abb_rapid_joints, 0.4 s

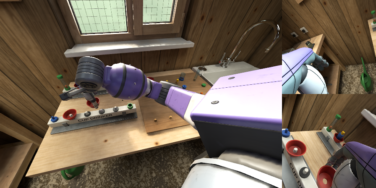R joints 75 33 -46 118 32 -101 53, 521 -109 126, 0 -1 -100, 100 -1 0, 46, tips 15 17 124, 24 77 125, 6 79 125, -10 43 56. L joints 128 89 -63 121 91 -92 32, 400 361 340, 0 0 -100, -100 0 0, 96, tips 15 12 123, 21 -106 124, 4 -106 125, -13 -107 122. Torso joints 429. Base. Head -44 44. Camera 147 -57 474, 52 -50 -70, -69 -72 0
T_ROB_R: MoveAbsJ [75.0,32.5,-45.6,118.0,31.5,-101.0,52.9], vmax, fine, tool0;
T_ROB_R: g_MoveTo 45.8;
T_ROB_R: Set_thumb [15.4,17.2,124.5];
T_ROB_R: Set_index [23.9,77.3,125.3];
T_ROB_R: Set_middle [6.5,78.7,125.1];
T_ROB_R: Set_ring [-10.1,42.6,55.9];
T_ROB_L: MoveAbsJ [127.7,88.8,-62.5,121.0,90.6,-92.0,32.1], vmax, fine, tool0;
T_ROB_L: g_MoveTo 96.0;
T_ROB_L: Set_thumb [15.1,12.0,123.1];
T_ROB_L: Set_index [21.1,-105.7,124.2];
T_ROB_L: Set_middle [4.0,-106.2,125.3];
T_ROB_L: Set_ring [-12.5,-106.9,121.5];
Set_torso [428.6];
Set_base [0.0,0.0,0.0];
Set_head [-43.8,44.0];

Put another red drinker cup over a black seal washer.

T_ROB_R: MoveAbsJ [75.6,25.1,-50.3,110.8,25.6,-98.5,54.2], vmax, fine, tool0;
T_ROB_R: g_MoveTo 30.8;
T_ROB_R: Set_thumb [15.8,27.9,123.1];
T_ROB_R: Set_index [23.1,72.6,125.0];
T_ROB_R: Set_middle [6.4,73.3,124.0];
T_ROB_R: Set_ring [-10.1,42.2,56.1];
T_ROB_L: MoveAbsJ [127.7,88.8,-62.5,121.0,90.7,-92.0,32.2], vmax, fine, tool0;
Set_base [0.1,0.0,0.0];
